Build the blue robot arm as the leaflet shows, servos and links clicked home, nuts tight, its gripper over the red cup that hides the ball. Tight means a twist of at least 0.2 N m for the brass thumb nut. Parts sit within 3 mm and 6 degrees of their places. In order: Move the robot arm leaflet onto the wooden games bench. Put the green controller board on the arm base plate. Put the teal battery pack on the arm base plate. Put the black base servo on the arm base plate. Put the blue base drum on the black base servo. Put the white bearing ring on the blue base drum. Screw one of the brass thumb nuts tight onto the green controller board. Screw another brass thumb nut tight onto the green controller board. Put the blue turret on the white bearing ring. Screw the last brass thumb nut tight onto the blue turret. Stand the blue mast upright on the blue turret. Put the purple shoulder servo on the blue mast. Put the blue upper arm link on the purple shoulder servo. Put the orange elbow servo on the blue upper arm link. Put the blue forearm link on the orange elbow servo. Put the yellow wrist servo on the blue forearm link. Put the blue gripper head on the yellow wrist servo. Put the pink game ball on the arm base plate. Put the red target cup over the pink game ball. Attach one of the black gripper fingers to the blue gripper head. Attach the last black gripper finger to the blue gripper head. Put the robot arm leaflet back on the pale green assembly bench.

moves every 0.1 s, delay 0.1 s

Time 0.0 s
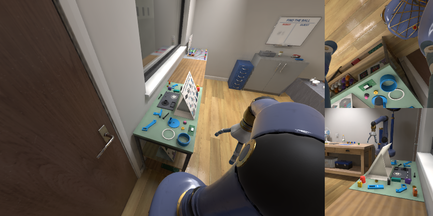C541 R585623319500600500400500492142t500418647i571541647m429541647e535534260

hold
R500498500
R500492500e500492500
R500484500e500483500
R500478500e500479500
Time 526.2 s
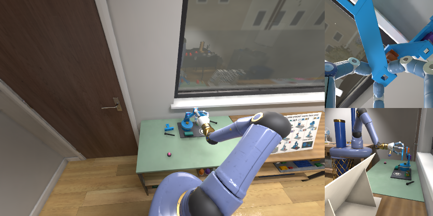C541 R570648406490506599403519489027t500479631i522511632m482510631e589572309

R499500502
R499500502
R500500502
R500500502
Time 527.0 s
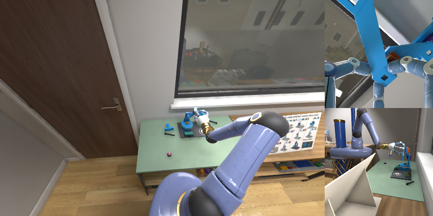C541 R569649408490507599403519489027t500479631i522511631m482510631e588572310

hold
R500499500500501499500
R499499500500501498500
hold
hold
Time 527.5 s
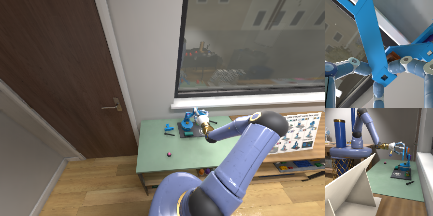C541 R569648408491507599403521489027t500479631i522511631m482510631e588572311

hold
R500500501
R500500502
R500499503499500500500
R499499504498500500500
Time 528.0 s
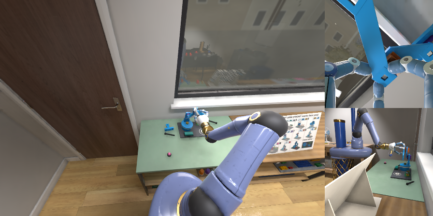C541 R569649409491507599403521489027t500479631i522511631m482510631e588572311

R499498504497500499500
R500498503497500499500
R500499504t500501500
R500500504i482494488
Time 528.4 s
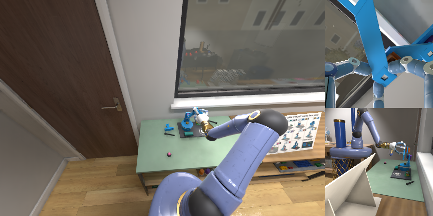C541 R569648410491511599403521489027t500480631i522511631m482510631e586570311

R500500504
R500500500
hold
hold
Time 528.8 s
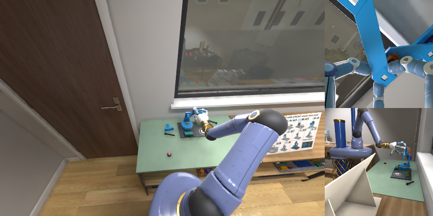C541 R569648410491511599403521489027t500479631i522511631m482510631e586570311

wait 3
Ri484494489m509499496
Ri491497495m505500498
R500500500t500499500i499500500m501500500
R500500499i501501500m499501500
R500500499t500498500i501501500m499501500
Rt500497500i501501500m498502500
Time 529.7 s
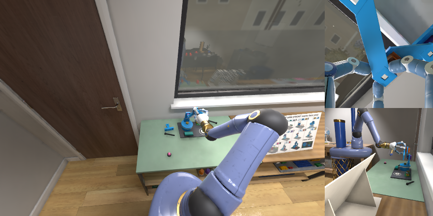C541 R569648410491511599403522489030t500478631i523512632m481510631e586570311

R500500499t500496500i502501499m497502500
Rt500491502i507505505m490507502
Ri508506506m492505502
Rt500494502i506504505m494504502
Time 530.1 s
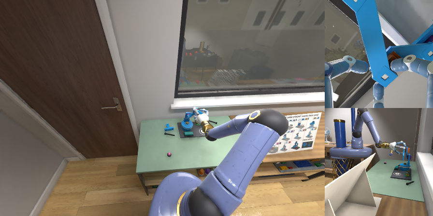C541 R569648410491511599403522489043t500471632i528515634m475514632e586570310

Ri503503502
R500500499m499501501
R500500491i503502501
R501500481
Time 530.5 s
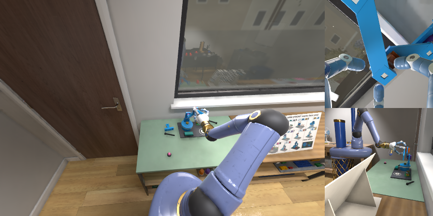C541 R569648409491511599403521489051t500467634i531518637m472516634e586570310

R502499477i499499499
R502499480i497498497
R501500489
R500500496i498499498
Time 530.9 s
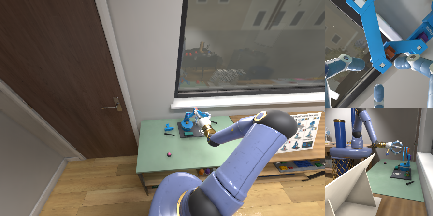C541 R570648400491511599403521489051t500467634i530517635m471516634e587567306

hold
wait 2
Rt500494505i505503505m495503505
Rt500480512i518510512m482511512
Rt500463513i529517513m470517513
